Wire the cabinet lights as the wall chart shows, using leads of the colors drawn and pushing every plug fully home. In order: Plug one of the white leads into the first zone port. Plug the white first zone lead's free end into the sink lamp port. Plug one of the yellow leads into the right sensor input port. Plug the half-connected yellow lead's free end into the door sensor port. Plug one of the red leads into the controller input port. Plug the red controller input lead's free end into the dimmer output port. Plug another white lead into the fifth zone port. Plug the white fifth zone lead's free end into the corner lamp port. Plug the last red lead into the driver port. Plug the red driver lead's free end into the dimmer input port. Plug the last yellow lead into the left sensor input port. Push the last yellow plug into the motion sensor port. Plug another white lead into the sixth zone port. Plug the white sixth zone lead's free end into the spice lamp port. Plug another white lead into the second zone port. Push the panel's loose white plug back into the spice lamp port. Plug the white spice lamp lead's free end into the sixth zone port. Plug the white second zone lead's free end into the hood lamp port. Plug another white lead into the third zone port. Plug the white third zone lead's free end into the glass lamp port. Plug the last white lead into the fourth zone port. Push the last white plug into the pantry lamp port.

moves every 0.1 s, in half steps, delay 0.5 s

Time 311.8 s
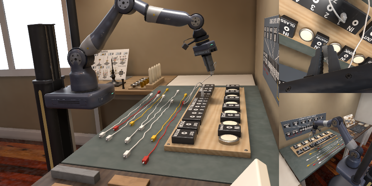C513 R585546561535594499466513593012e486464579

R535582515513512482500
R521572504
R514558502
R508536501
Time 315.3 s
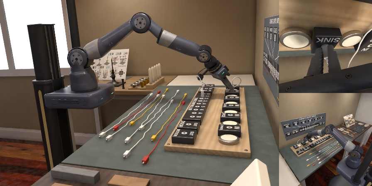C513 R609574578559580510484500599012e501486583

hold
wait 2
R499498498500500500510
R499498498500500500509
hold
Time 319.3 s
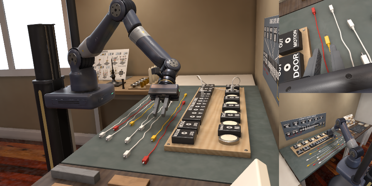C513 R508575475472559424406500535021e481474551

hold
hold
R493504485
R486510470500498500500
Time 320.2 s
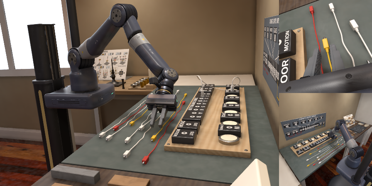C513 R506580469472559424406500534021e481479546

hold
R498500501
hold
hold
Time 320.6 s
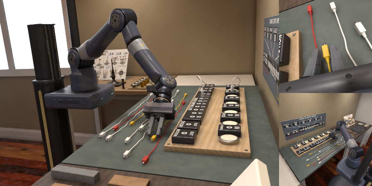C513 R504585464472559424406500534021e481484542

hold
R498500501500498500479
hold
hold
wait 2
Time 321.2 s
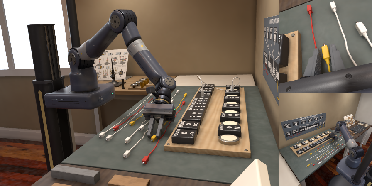C513 R504585463472559424406500534021e481484542

hold
R498490501502502499500
R498470501503502498500
R501448502511504491500
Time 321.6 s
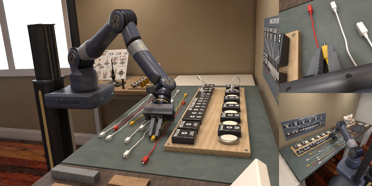C513 R504585463473558424406500533012e481484542

R504430505523508484500
R510422510534512478500
R522420518542514472500
R531426526545514467500
R536432532547514465500
R539440536546516468500
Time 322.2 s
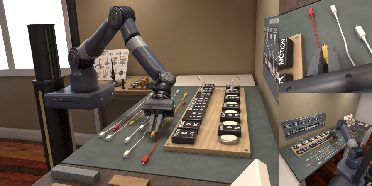C513 R504576464474567430407503537012e476475544

R543444537548516467500
R547452539547514465500
R551456538547514465500
R559470535546516468500
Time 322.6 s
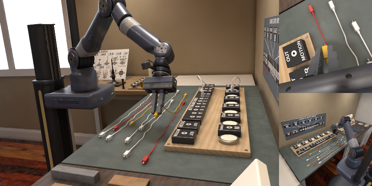C513 R509562468484587453412509547012e468465546

R565488533546516468500
R566514532548514467500
R558542528548514467500
R546564522545514469500
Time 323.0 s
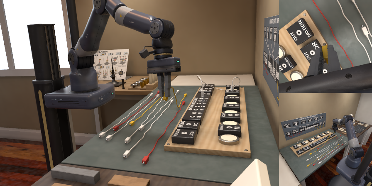C513 R519550476504599486420512559012e464464543

R531574519539514472500
R519572518529510479500
R512564516515506490500
R509546511
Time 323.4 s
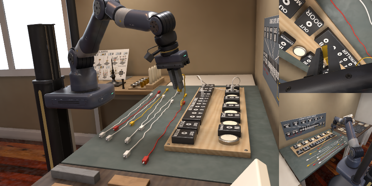C513 R533549483528594518430507571012e466475535

R505528509
R502514506
R500504503
hold
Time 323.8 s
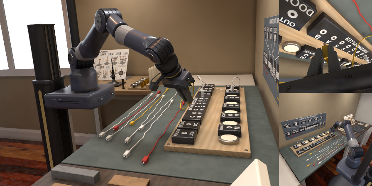C513 R540566487545581538436500577012e468487528

hold
hold
hold
R500498503
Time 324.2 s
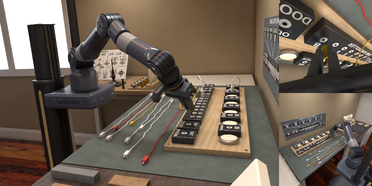C513 R541570488545581538436500577012e469488528

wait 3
R497500502
R497504502
R498508501
R498510501
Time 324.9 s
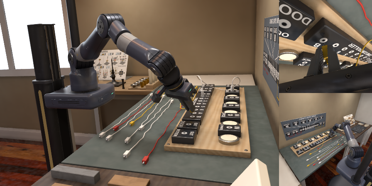C513 R542570488545581538436499577012e469488528

R498510501
R498510501
R497512502
R497514502
R497518502
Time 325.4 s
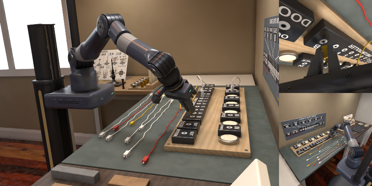C513 R541572488545581538436499577012e469489528

R497520502
R497522502
hold
R497508502
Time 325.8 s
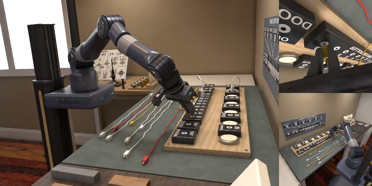C513 R542573488546580538437500577012e469490527

R497504502
R497500502
hold
hold
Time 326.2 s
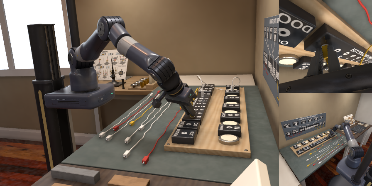C513 R542574488546580538437500577012e469491527

R497500502498500501510
R497500502498500501509
R497498502
hold
R497494500
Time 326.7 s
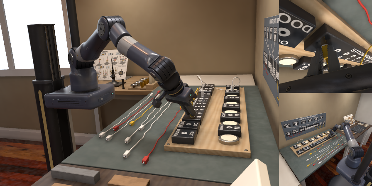C513 R542574488546581538437500577012e469491527

R495480497
R489460493500502500500
R483434488498512504500
R478416485495524509500
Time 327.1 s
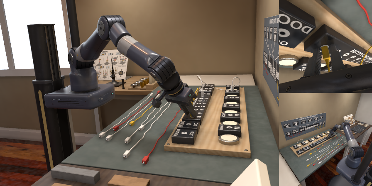C513 R541575488545581537437500577021e469490527

R475402492491536515500
R478400505489546519500
R490426539489550522500
R503460574492552525500
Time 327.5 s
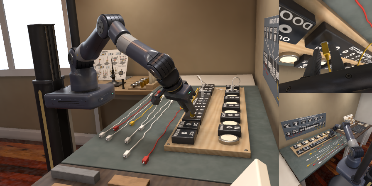C513 R540569487546581536438500578021e467485529

R508484591494552525500
R511494591497550525500
R512500585500550526500
R512500585503550526500
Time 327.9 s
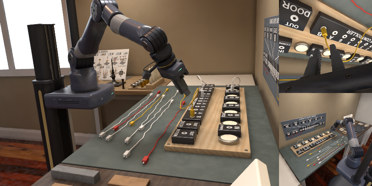C513 R536549487544588517463500593021e462464541

R511500584506550526500
R511502581507550525500
R510506577510550525500
R510508577513550526500
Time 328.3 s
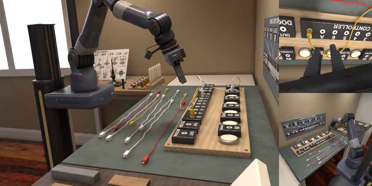C513 R538546506530595500501500600021e464454558

R510508577516548526500
R508510578519548523500
R509512575520548522500
R509514575522548521500
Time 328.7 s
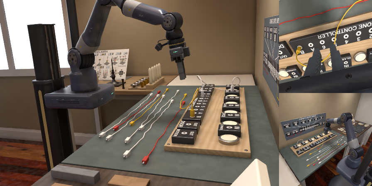C513 R540547523510599496538500593021e470454566

R510516574525548518500
R509518572528546516500
R507520573528546513500
R507522573530546512500
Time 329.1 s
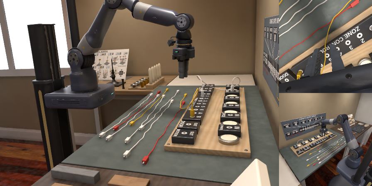C513 R543549540492599508568500573021e478459568

R509522575532546511500
R510522577533546507500
R510522579532546502500
R510524579533546499500
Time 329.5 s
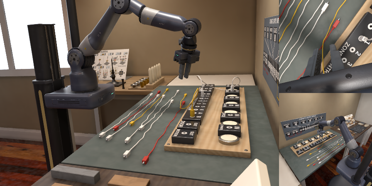C513 R545553556485594530589500545021e483465568

R511530581534546498500
R511538581535546495500
R511548571531540493500
R509552557524534491500
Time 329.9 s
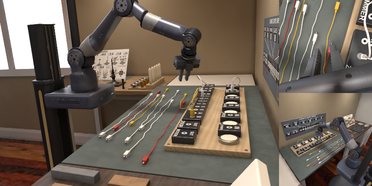C513 R547558573493583555599500511021e484466568

R507552541515522493500
R504544527506512495500
R502530516
R502518509
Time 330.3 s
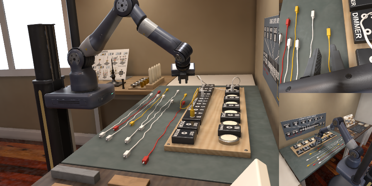C513 R550566590516567573598501478021e486468569

R501508504
hold
R497498500
hold
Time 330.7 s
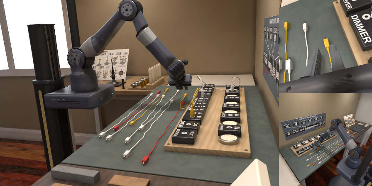C513 R552576598529559576594500465021e490473570

hold
hold
hold
R498498497
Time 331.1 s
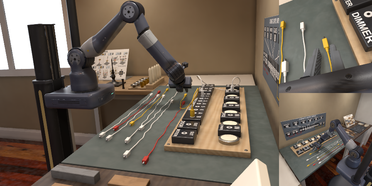C513 R552578599529559576594500465021e491474570

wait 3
R504504515500498500500
R509512531
R511524540500496500500
R512530537
R510528528500498500500
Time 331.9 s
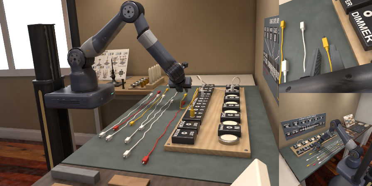C513 R552578599529559576594500465021e491474570

R504518517
R501508507
hold
hold
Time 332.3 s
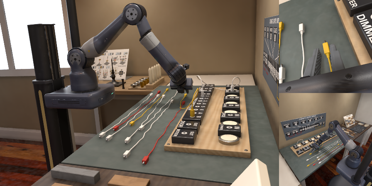C513 R555582606527559576594500467021e495478574

hold
R497498500500500500479
hold
hold
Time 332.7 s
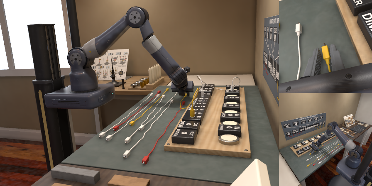C513 R556585609527559576594500467021e496480575

hold
R499488498
R498468497
R497446490493498501500
R494426479486498501500
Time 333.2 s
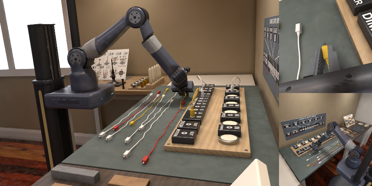C513 R556585609526559576594500467012e496480575

R487422452478496505500
R478430412472494507500
R472446384467494506500
R466458371464494506500
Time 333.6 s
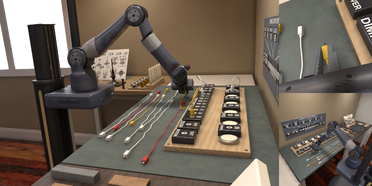C513 R556577607526562574595499468012e493475576

R462468369461494508500
R459472369458492508500
R458472367455492508500
R458472364453492509500
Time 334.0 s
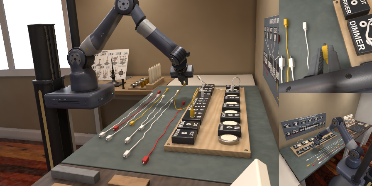C513 R551563587521577560596496471012e482462574

R461472365453492509500
R463474364453492509500
R464474362453492509500
R467472360453492509500
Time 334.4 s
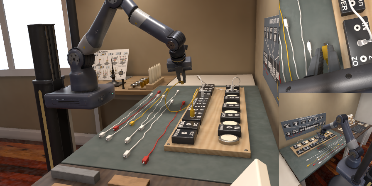C513 R544558563515591538597494477012e473455569

R474472359452492507500
R482474359453492509500
R490480357455492508500
R500488356457494507500
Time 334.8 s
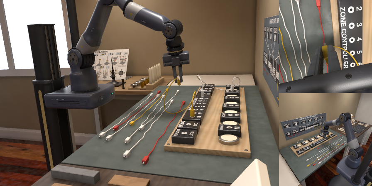C513 R536552533508600506599493485012e468453567

R509510364459494507500
R515538375462494507500
R514564402467494506500
R507582438471494505500
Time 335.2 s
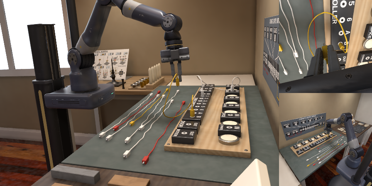C513 R532546499502595470600495493012e468455562

R502582465480496503500
R499570480
R497548487
R498530494
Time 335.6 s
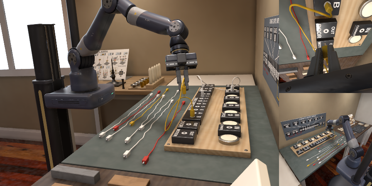C513 R535553477500586449600499497012e475466553

R499516498
hold
hold
hold
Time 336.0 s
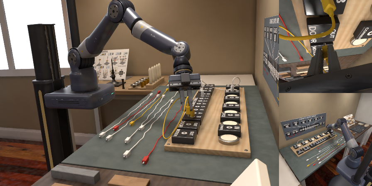C513 R535568470499581441600500499012e480475548

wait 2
R500502500
R500508500
R500510500
R500510500
R498510501
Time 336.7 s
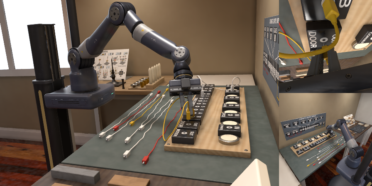C513 R535570470499581441600500499012e480476548

R498510501
R498514501
R498514501
R500518500
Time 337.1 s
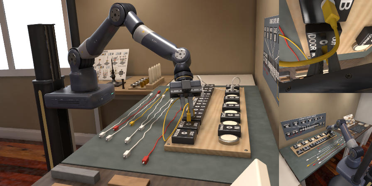C513 R536572470499581441600500498012e481478547

R500520500
R500524500
R500518500
R500508500
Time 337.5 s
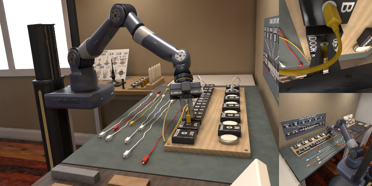C513 R536573470499580441600500498012e481478547

R500504500
R500500500
hold
hold
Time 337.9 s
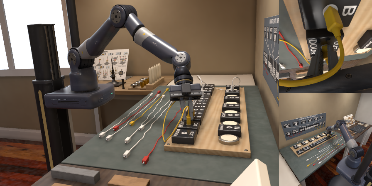C513 R536574470499580440600500498012e482479547

R498498501500500500500
hold
hold
hold
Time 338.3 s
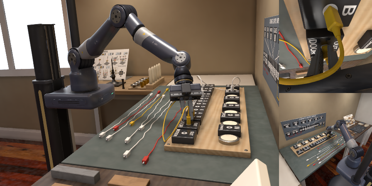C513 R536574470499581441600500498012e482479547

R498498501500500500510
R498498501500500500509
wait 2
R498496501
R498480507502498499500
R497462515502496499500
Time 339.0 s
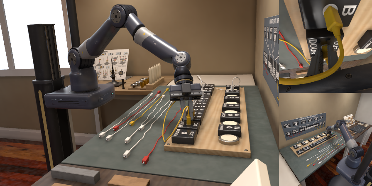C513 R536574470499581441600501498021e482479547

R496448521504486499500
R494444525511474501500
R493438523517462502500
R492438522521452504500
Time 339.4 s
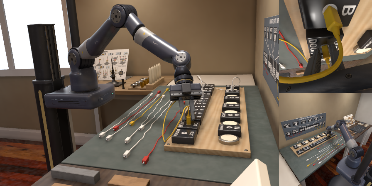C513 R536573471499581441600500499021e481478547

R491442520523448507500
R487446518523446507500
R478454510523446510500
R464462500521446514500
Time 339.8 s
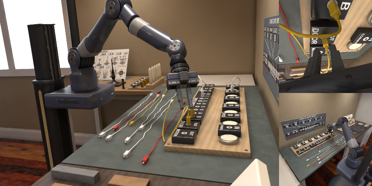C513 R535561475509585448599500517021e474467551

R458478490520448515500
R455492482518448516500
R457504478516448520500
R459510474515446522500
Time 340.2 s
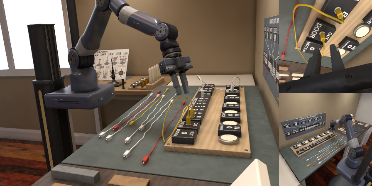C513 R532550479520593469584500554021e465460550

R462514472513446523500
R465516472510448522500
R468516472507450525500
R468518472506450526500
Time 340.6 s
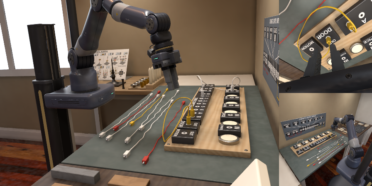C513 R522548475514599491553500585021e462463543

R471518470501450527500
R472518468498448527500
R474518467497448528500
R475518466494450528500
